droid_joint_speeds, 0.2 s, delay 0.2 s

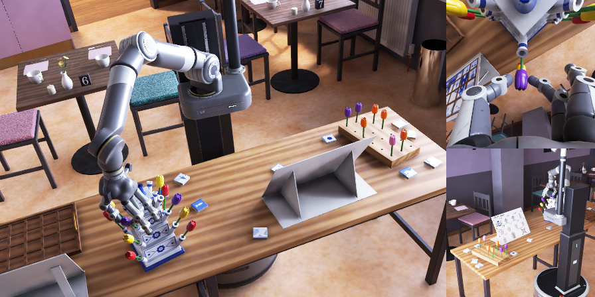R joints 47 50 30 68 -47 76 -101, 661 -363 290, 5 -5 -100, 45 89 -2, 29, tips 0 -27 175, 30 95 176, 0 25 178, -30 95 176. Torso joints 816. Base. Camera 1730 -144 1296, -79 9 -60, 19 98 -10

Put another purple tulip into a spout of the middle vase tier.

[-0.04, -0.10, 0.00, -0.02, 0.00, 0.14, -0.04, 0.70, 0.000, 0.000, 0.000, 0.000, 0.041, -0.032, 0.000, 0.000, 0.000, 0.000, 0.042, -0.033, 0.000, 0.000, 0.000, 0.00]
